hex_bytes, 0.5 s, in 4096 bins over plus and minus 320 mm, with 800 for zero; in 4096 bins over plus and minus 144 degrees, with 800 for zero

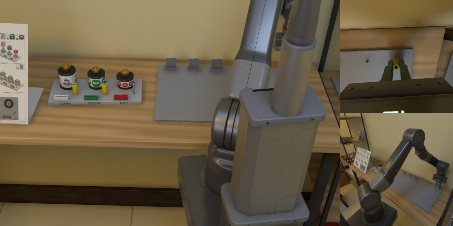R 415 939 1450, 0 100 0, 100 0 3, 15. Base. Camera 975, 1 62 78, 100 -1 0

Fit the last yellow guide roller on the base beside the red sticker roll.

8007F87AE800800800FFF800800800
